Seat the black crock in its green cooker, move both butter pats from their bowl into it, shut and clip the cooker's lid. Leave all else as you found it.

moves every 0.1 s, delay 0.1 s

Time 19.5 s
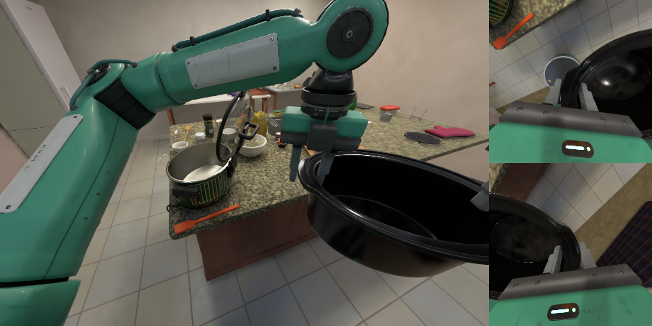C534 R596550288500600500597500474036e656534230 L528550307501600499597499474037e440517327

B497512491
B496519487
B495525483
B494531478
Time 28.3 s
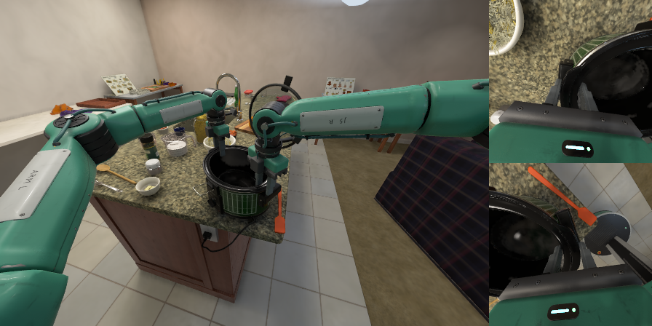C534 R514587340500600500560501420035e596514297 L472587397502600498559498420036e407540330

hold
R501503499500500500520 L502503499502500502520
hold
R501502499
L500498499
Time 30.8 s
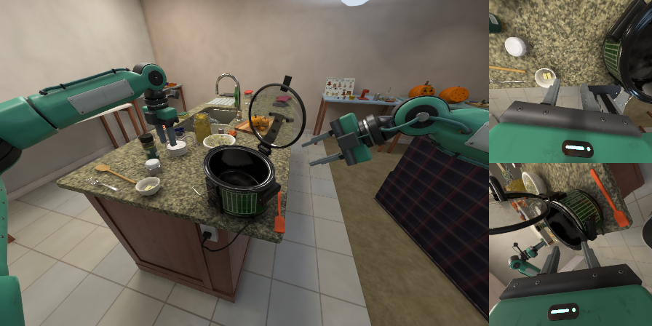C534 R544558346427557537536579450044e648541261 L426568380500600500590500456041e373534309

R537487539515497520500 L453515481500485500500
R534488541515497521500 L458526483499486501500
R520489545515498521500 L470539488499490501500e481516480
R505489550514499520500 L481547492500493500500
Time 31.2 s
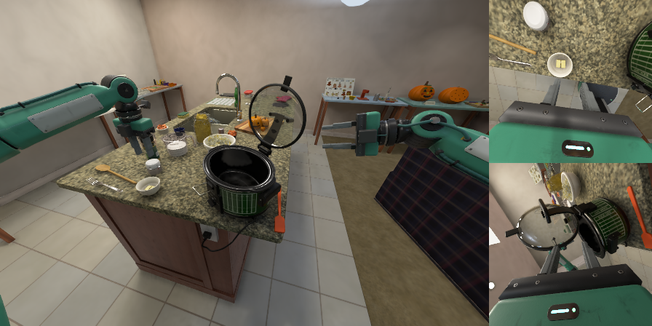C534 R559553363413524543511595470044e652559259 L407577373500600500597500476041e359541297

R488492549512499517500 L488550495500494500500
R476494544510499514500 L492549496500495500500
R475495533508500510500 L494539496500497500500
R481496522505500507500 L496527496
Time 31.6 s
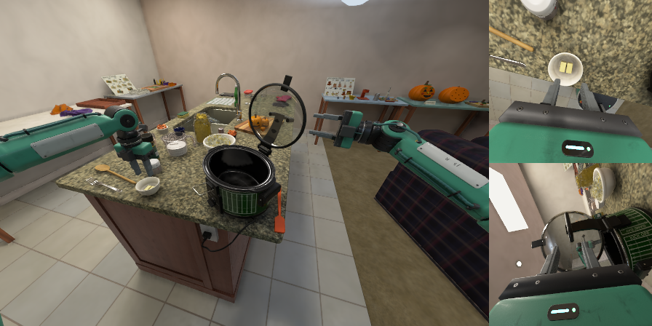C534 R554551383410497544489598486044e641575274 L402598370500600500599500484041e354549291

R490497510503500504500 L499513497
hold
hold
hold
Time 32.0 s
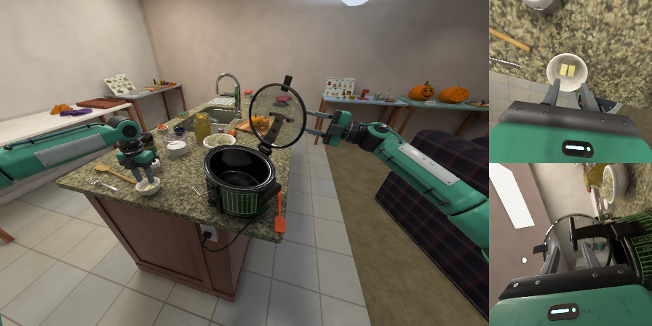C534 R551550388411491544485598490044e635580281 L401604370500600500599500485041e353551290

L501498499500499500500
hold
L498501502500501500500
L495505508501502500500
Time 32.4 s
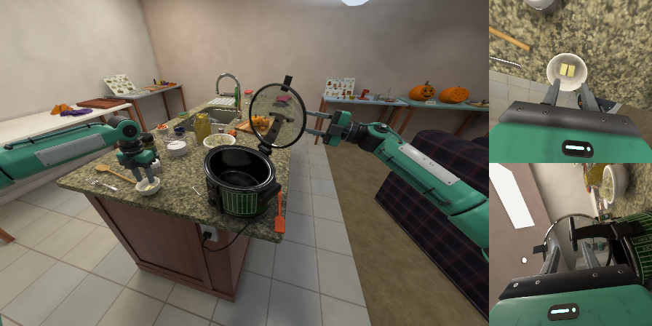C534 R551550388411491544485598489044e635580281 L401604370500600500599500485041e353551290

L494511509501502500500e504498506
L496517505500501500500
L499519502
L500518500
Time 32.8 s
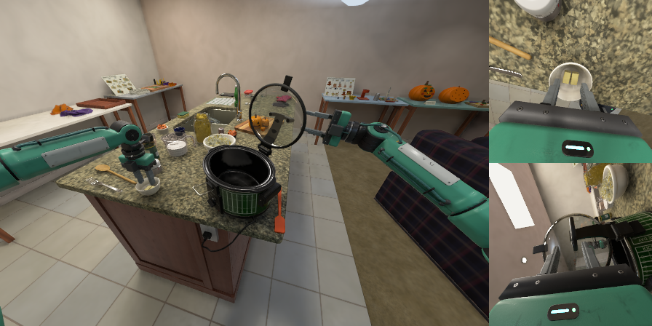C534 R551550388411491544485598489044e635580281 L399611374500600500599500483041e354552292

L500515499
L500511498
L501507498
hold
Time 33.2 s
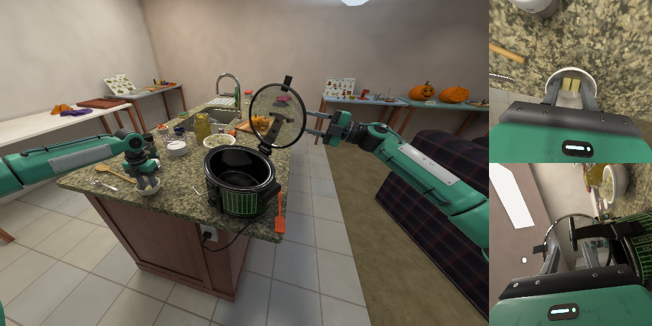C534 R551550388411491544485598489044e635580281 L399616374500600500599500483041e354553292

L501500499
L500500499500500500492
hold
hold
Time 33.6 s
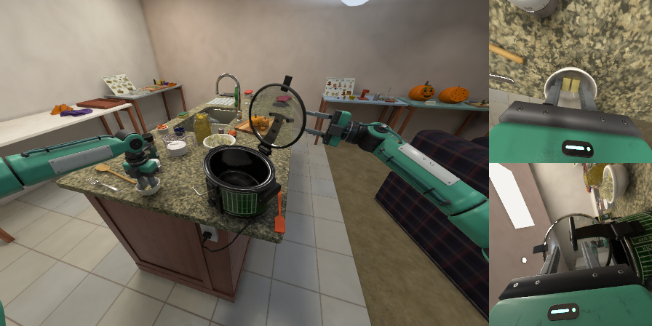C534 R551550388411491544485598489044e635580281 L399617374500600500599500483033e354554292

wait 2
L501500499
L501502499
L500503499
L500503499
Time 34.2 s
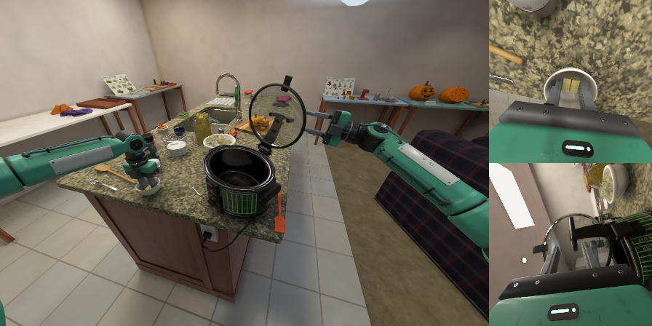C534 R551550388411491544485598489044e635580281 L399618374500600500599500483033e354554292

hold
hold
L500503499500500500496
hold
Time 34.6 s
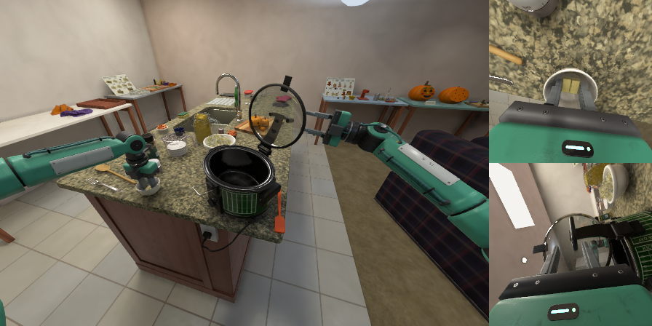C534 R551550388411491544485598489044e635580281 L399618374500600500599500483033e354554292

L500502498
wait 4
L500499499
L500496499
L501490498
L501483498
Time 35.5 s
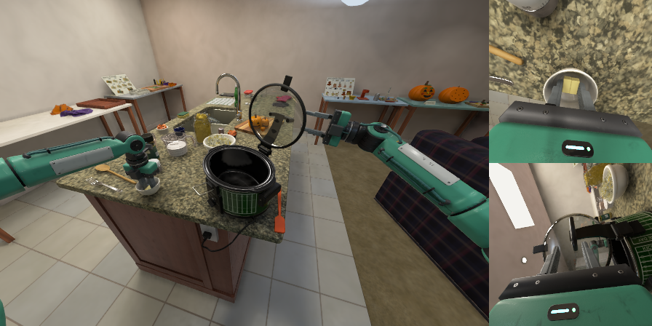C534 R551550388411491544485598489044e635580281 L399618374500600500599500483030e354554292

L501476499
L500473499
L500482499
hold
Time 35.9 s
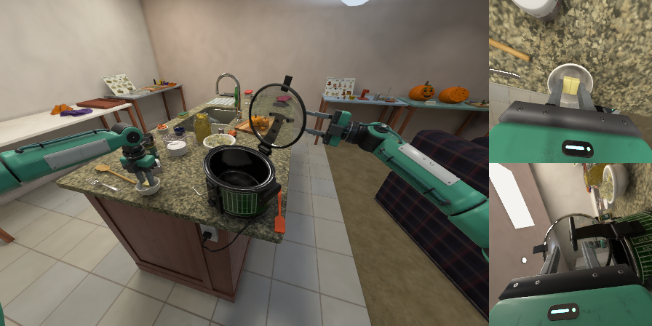C534 R551550388411491544485598489044e635580281 L399609374500600500599500483030e354552291

hold
L500487499
L501474499
L501459499
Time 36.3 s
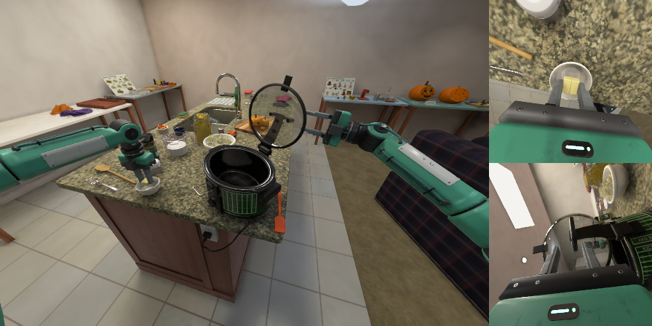C534 R551550388411491544485598489044e635580281 L399605374500600500599500483030e354551291

L501450498
L502445499e507482506
L505445499
L516448499
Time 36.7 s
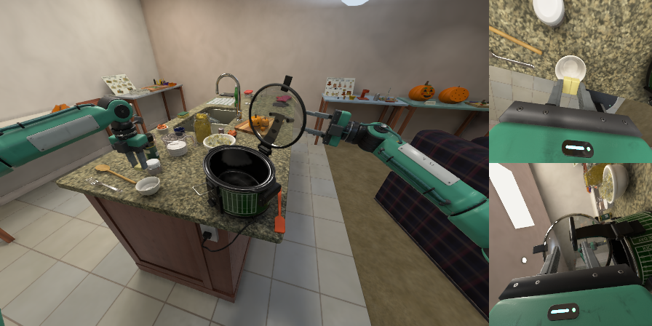C534 R551550388411491544485598489044e635580281 L399587374500600500599500483030e355547292

L528455498500501500500
L541470498500502500500
L551484498500503500500e522484522
L556495498500503501500e524486523
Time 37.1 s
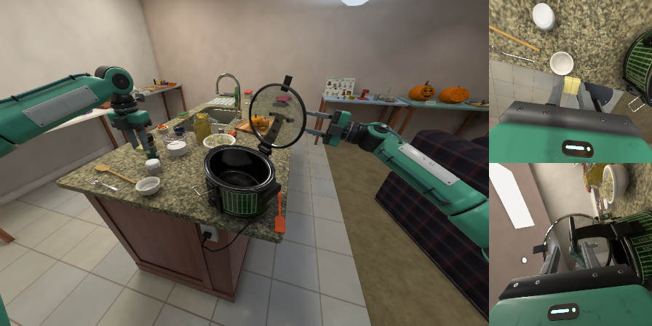C534 R551550388411491544485598489044e635580281 L410569373500600500598500482030e361540298

L556499497500503500500e526489524
L556502497500502500500e528491525
L557501498500502500500e530492525
L556501498500503499500e532492525
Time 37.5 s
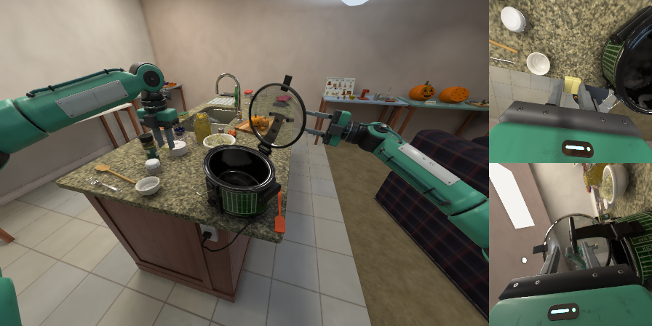C534 R551550387411491544485598489044e635580281 L436568373499600500597501477030e374533310

L556501498500503499500e534493524
L556501497500503500500e537493524
L555502497e538493522
L555504498500502499500
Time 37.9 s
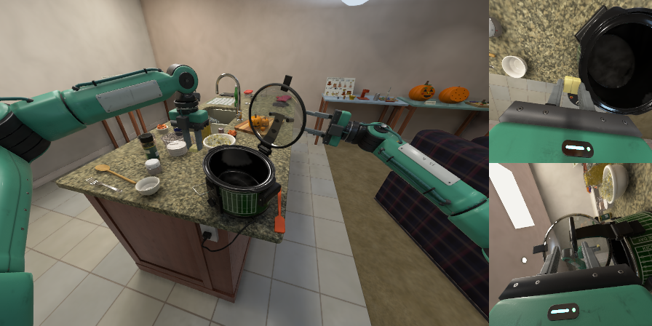C534 R551550387411491544485598489044e635580281 L457569373499600500596500474030e385531317

L553509498500503499500
L548521498500503500500
R498499499 L540532498501502500500e529510516
R493499502 L527544498501502499500e519516513
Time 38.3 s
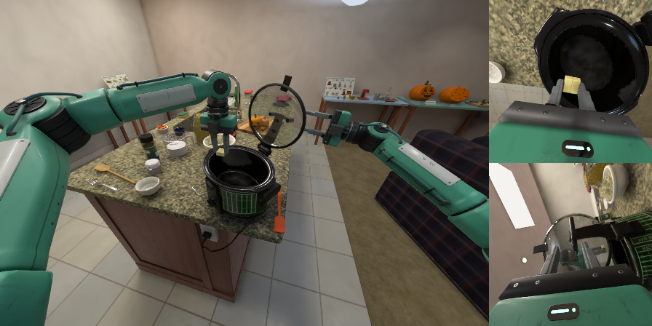C534 R551550387411491544485598489044e635580281 L480573372499600500595501470030e400530325

R485499505 L515550498e510522510
R479499509 L506551499500501499500e504525508
R476499510 L503547499e504523507
R478498509 L501540499e504519506
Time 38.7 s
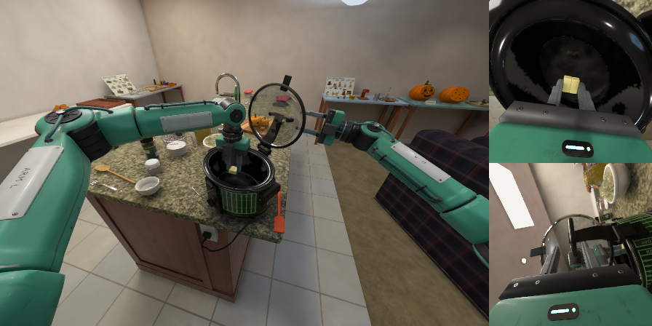C534 R545551390411491544485598489044e632580284 L489594372500600500595500468030e405538330

R482499508499500500500 L500530498
R485498506 L500520498
R488498504 L500514499
R492498501 L500507499
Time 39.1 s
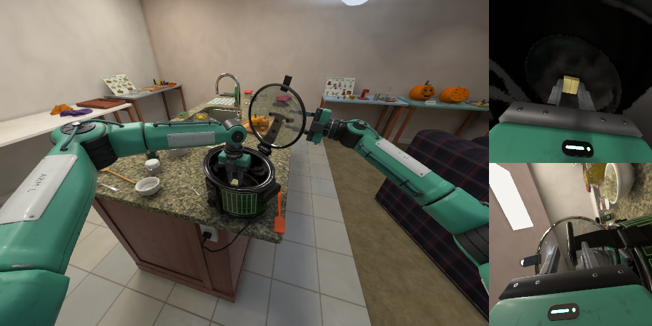C534 R537551394410491544485598488044e626579290 L489609372500600500595500468030e406545331

hold
hold
R501499500500500500460 L499501499500500500524
R500499500500500500460
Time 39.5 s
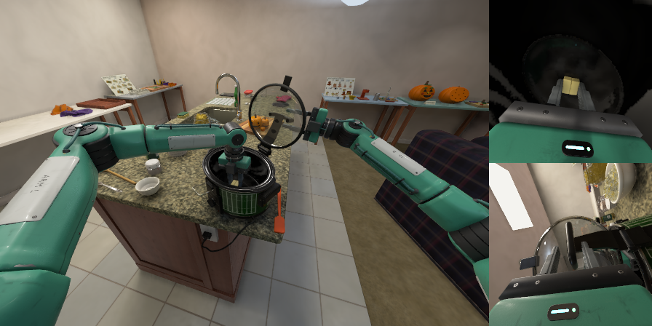C534 R536550395411491544485598489044e626579290 L489610372500600500595500468030e406546331

R500498499500500500468
hold
hold
hold
R500496499
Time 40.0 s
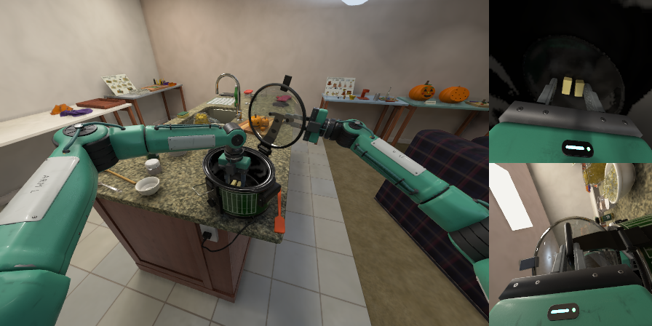C534 R536551395410491544485598488014e626579290 L489610372500600500595500468054e406546331

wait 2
L500489499
L500477499
L498463498500501500500
R500496499501501500500 L496455496501502499500e498480495
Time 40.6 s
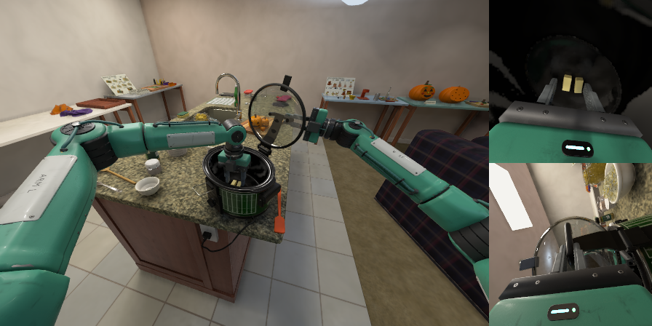C534 R536551394410492544485598488014e626579290 L489604372500600500595500468054e405542330

R497494497503501498500 L494450495502502498500e495478493
R494492494505501495500 L492449493502503498500e492481492
R490490491508501491500 L489451489503504497500e488482490
R486490488510500488500 L484456484504506496483e479485486
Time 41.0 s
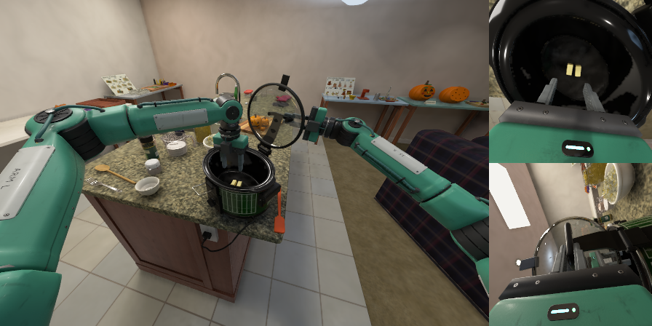C534 R534550393410495543491599493014e627575290 L486583370503600503593498464054e400533326

R484490486511500486500 L477469475505508496500
R482491485512500486500 L471482467507509495500
R482493485512500486500 L468492463508510494500
R481494485512500485500 L467496462508510493500
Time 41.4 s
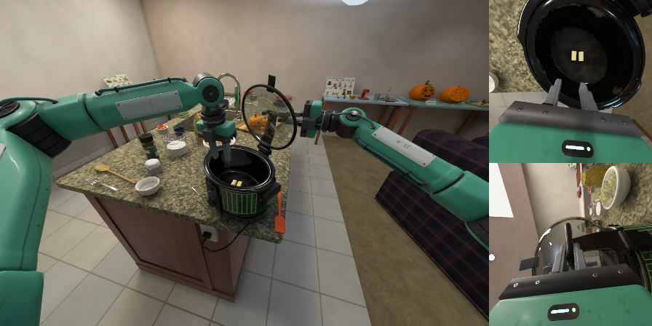C534 R528547389410506544510599506014e628567290 L478572361509599510589496455037e388531319

R482496484512500486500 L468498461507510494500e452514466
R482497485512500486500 L468500461508510495500e455515463
R482498484512499486500 L470504462509511495500e456518459
R483499484512499486500 L473511466509511494500
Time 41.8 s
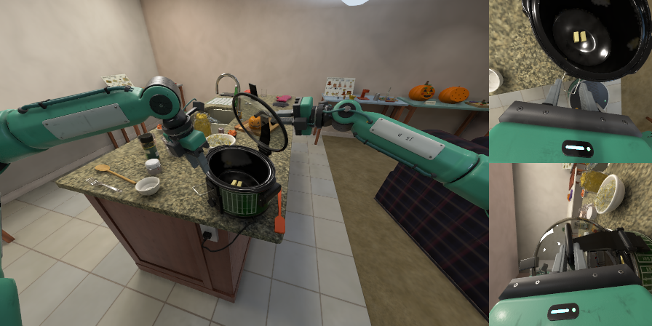C534 R520547383413519546533592522014e628555290 L464571345520596520581495441037e367537304

R483501484512499486500 L481524476508510495500
R483503484512499485500 L492535487507508496500
R484504485512498486500 L502539497505505497500
R485505485511498486500 L506538502504504498500
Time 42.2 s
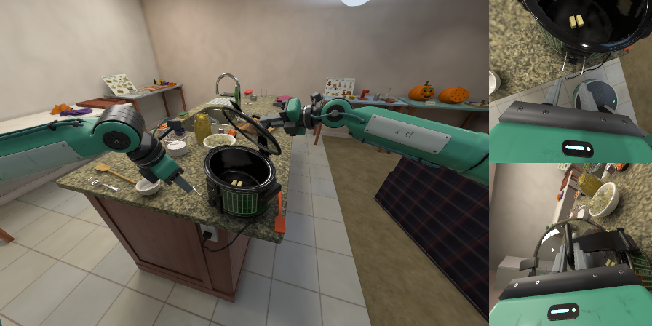C534 R513549378420530551552577536014e627540289 L456581335531591528571498430037e353548289

R485507485512498485500 L506532503503503499500
R485510485512498484500 L504524501503502499500
R485512485512498484500 L502512499
R486513486512498484500
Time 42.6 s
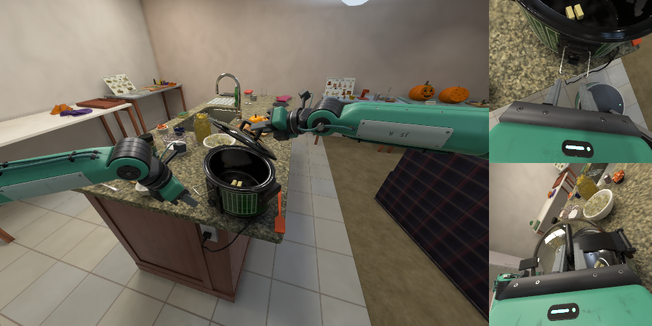C534 R505554373428539558569554549014e619519286 L458596336534588532568500426037e352554287

R487515487511498484500
R488517487511498484500 L502499499
R489518488510498484500
R490519489510498485500
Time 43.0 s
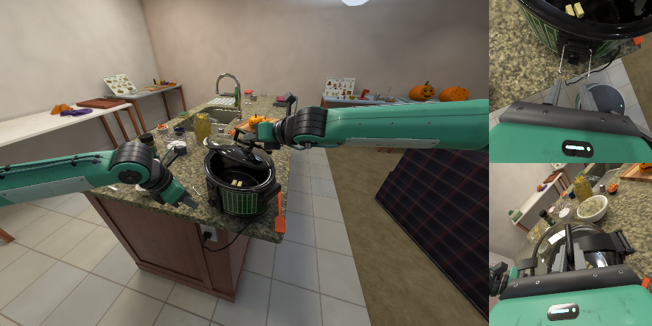C534 R501560369437544564578531555014e615519289 L458596336535588532568500426037e352554287

R493516491508498487500
R495513492506498490500
R497509494504498493500
R499506495502498495500e494497502
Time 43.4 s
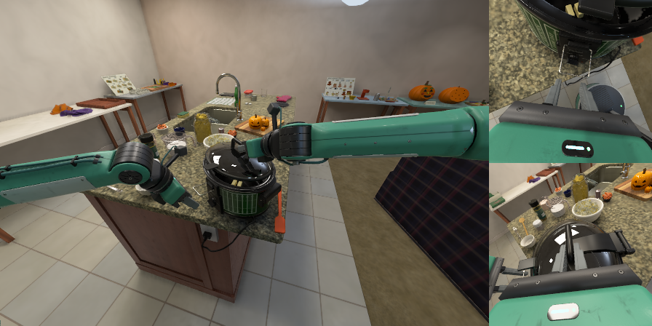C534 R497567367446546571581508558014e611521293 L458597336535588532568500426037e352554287

R500503495e495497501
R500504495501498497500e495498501
R499505495501498497500e496500502
R499506495501498497500e495502503
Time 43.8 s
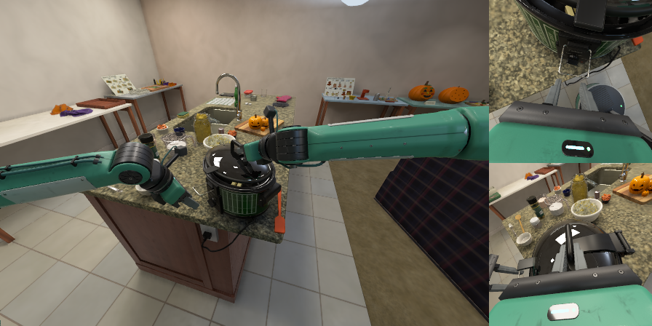C534 R497568367448546572581502558014e609520293 L458597336535588532568500426037e352554288

R499507495501498497500e497503503
R499509495e497503503
R499510495e498504503
R499511495500498498500e498506504
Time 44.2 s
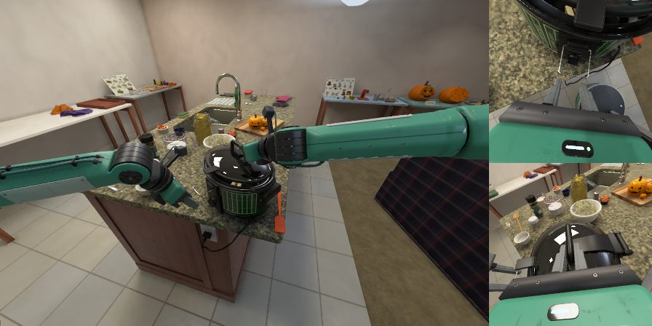C534 R497568367448546572582500558014e609520294 L458597337535588532568500426037e352554288

R499512495e498507504
R499513495e498507504
R499514495e497509505
R499515495500498498500e499507504
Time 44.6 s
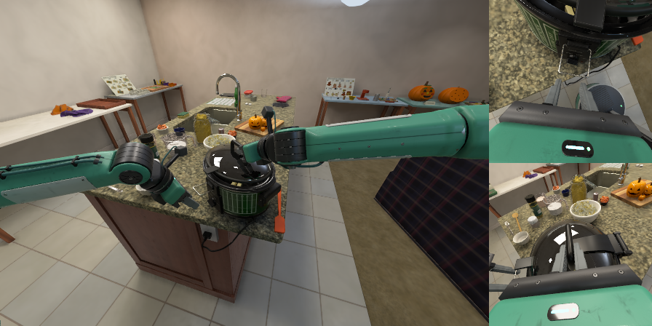C534 R497568367449546573582499558014e609520294 L458597337535588532568500426037e352554288

Re498508505
R499515495499498499500
hold
hold
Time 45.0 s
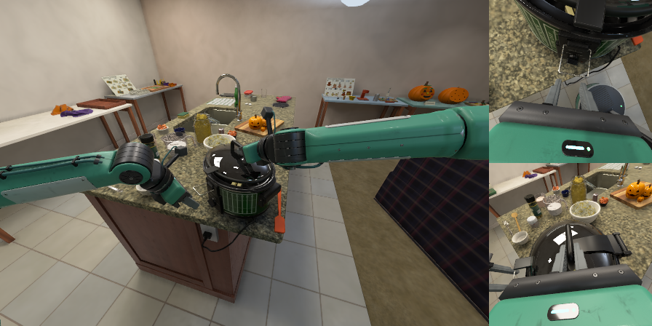C534 R497568367449545573582497558014e609520294 L458597337535588532568500426037e352554288

hold
hold
L502498500
hold
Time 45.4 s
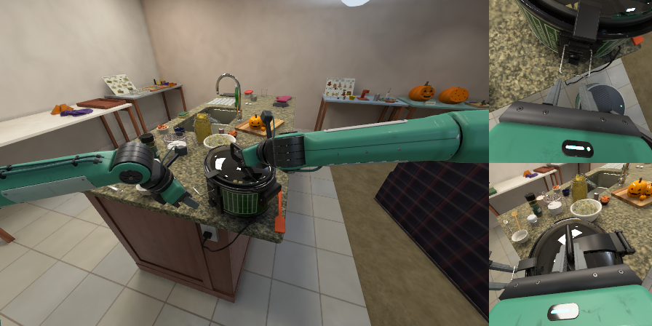C534 R496571366449545573581497558014e609522295 L458597337535588532568500426037e352554288

hold
hold
L507494503500501500500
L512488506500501501500
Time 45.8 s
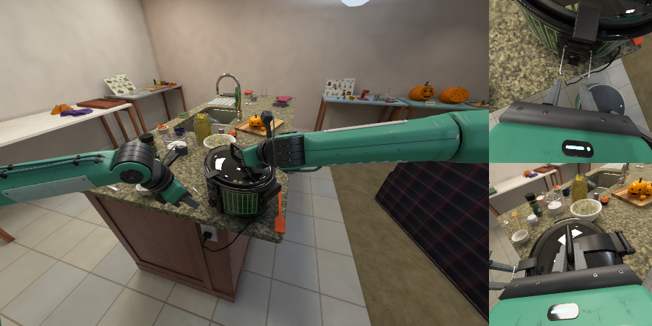C534 R496571366449545573581497558014e609522295 L458596337535588532568500426037e352554289

L511482506498500503500e512485517
L506479504496500505500e513483516
R502506498 L505478504494500506500
L505483504493500508500
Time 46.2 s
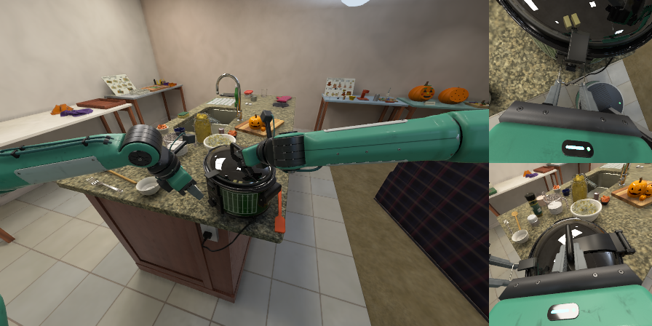C534 R496570366449545573581497558014e609522295 L462589340531591528567500426037e357549295

L506485504493500509500
L508487505493500509500
L509489506493500508500
L509491506493500508500
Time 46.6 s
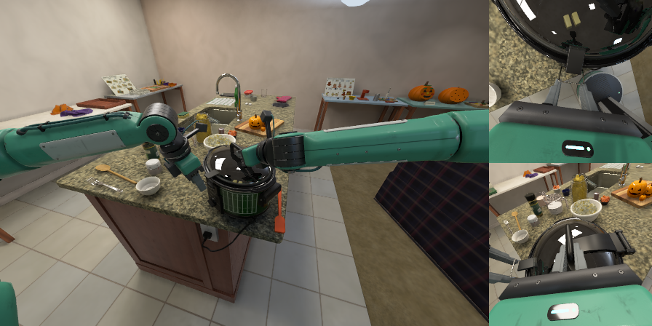C534 R496571366449545573581497558014e609522295 L465582343518597516567500426037e368541306

L508493505495500506500
L507495505497500504500
L506498504498500502500
L506499503499500501500
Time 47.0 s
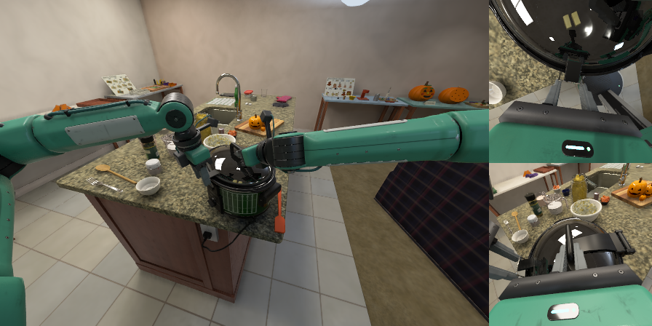C534 R496570366449545573581497558014e609522295 L467580345511599510567500426037e374538311

L505499503499500501500
L506498503499500501500
L508498505500500501500
L509498505500500501500
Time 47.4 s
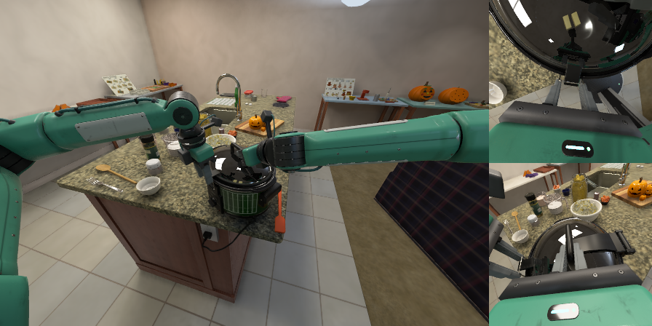C534 R497571367449545573581497558014e609522295 L469580346509599508567500426037e376537313

hold
hold
R500506498498499499532 L503498501
R500504498 L499497497
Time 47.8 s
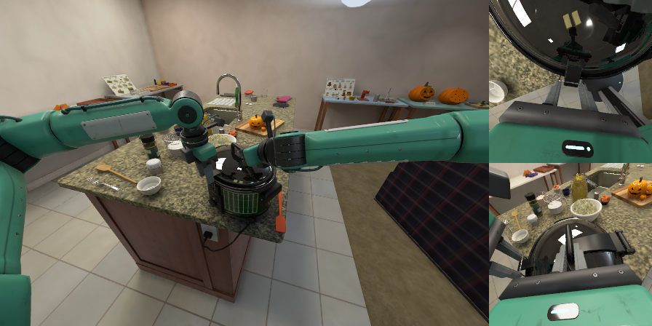C534 R497571367449546573581497558017e609522295 L469580346507600506567500426036e378537314

R501501498 L495496493
R502495497500499500500 L490494489
R504491490e504491493 L488493486
R508489485e508490489 L488492487
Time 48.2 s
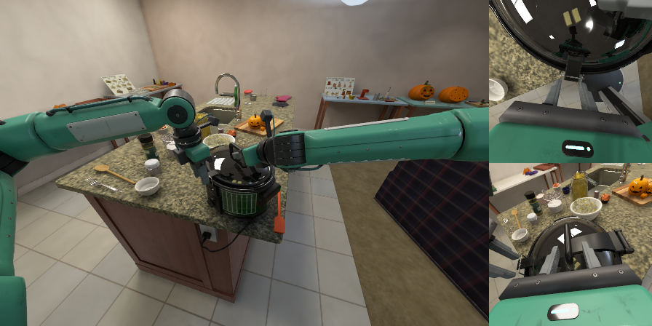C534 R496570365449547572581498559046e608521294 L465579343508599508567500426037e374537311

R512486482 L488489487e489497489
R515483481 L488485488
R517476478 L489483488
R517472476e515480474 L489483488
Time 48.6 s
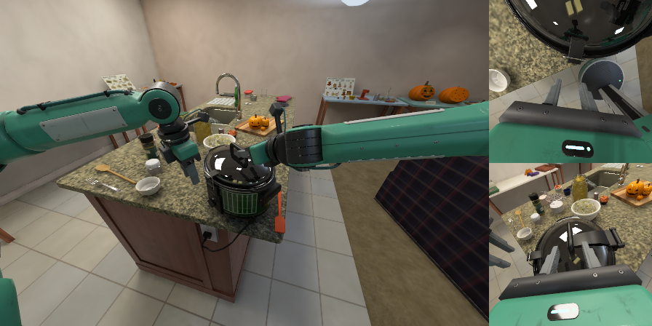C534 R503562357448547572581498559046e616514286 L459573337509599508567500426037e368536305

R514475479e512481476 L491486490
R510481484 L494490492
R506490491 L498495496
hold
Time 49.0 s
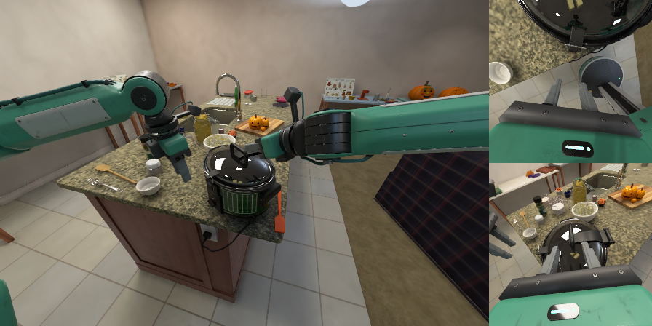C534 R507554351448546572581498559046e619508279 L457569335509599508567500426037e366535303

L500500500
hold
hold
hold
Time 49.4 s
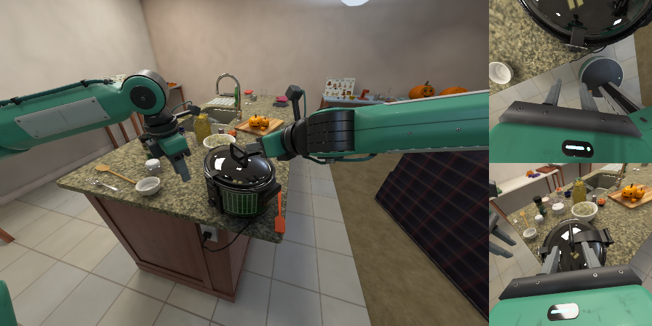C534 R507554351448547572581498559046e620508277 L456569335509599508567500426037e366535302

L501499498
L501499497
R501500499
hold
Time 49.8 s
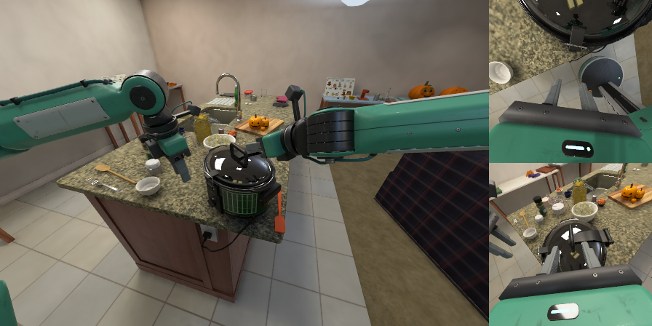C534 R507554351448547572581498559046e620508277 L456569334509599508567500426037e366535302

hold
hold
hold
hold
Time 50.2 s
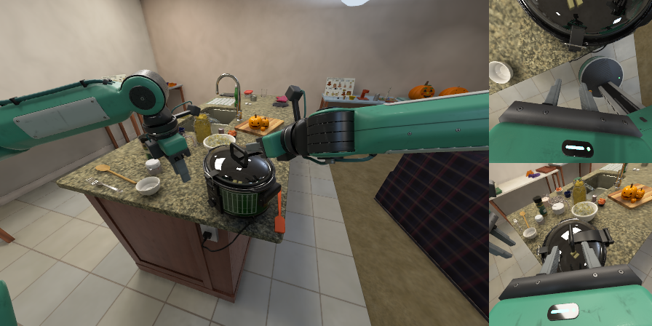C534 R507554351448547572581498559046e620508278 L456569334509599508567500426037e366535302

hold
hold
hold
hold
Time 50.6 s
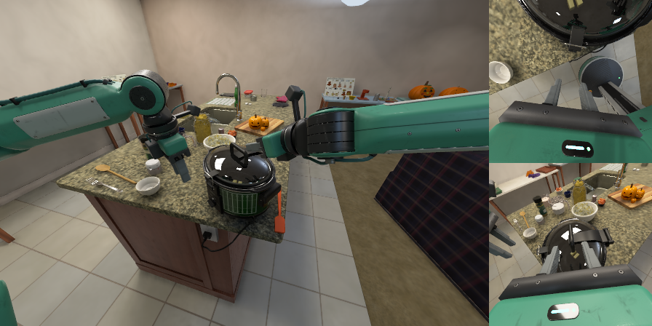C534 R507554351448547572581498559046e620508278 L456569334509599508567500426037e366535302

done
